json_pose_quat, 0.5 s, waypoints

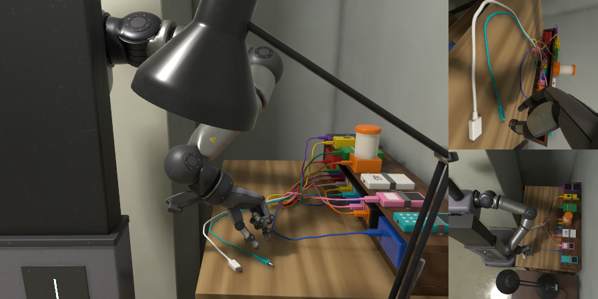R -197 -411 43, -40 -44 -81, 74 -67 0, 10, tips 13 23 104, 13 55 106, 5 36 62, -8 34 55. Base. Camera -808 -349 392, 96 1 -28, 0 -100 -1
{"arm": {"position": [-0.197, -0.411, 0.043], "rotation": [0.126, 0.869, 0.385, -0.283], "gripper": 0.010, "thumb": [0.013, 0.023, 0.104], "index": [0.013, 0.055, 0.106], "middle": [0.005, 0.036, 0.062], "ring": [-0.008, 0.034, 0.055]}, "base": [0.000, 0.000, 0.000]}

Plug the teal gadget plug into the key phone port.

{"arm": {"position": [-0.197, -0.409, 0.035], "rotation": [0.126, 0.869, 0.387, -0.282], "thumb": [0.013, 0.025, 0.104], "index": [0.013, 0.053, 0.105]}}
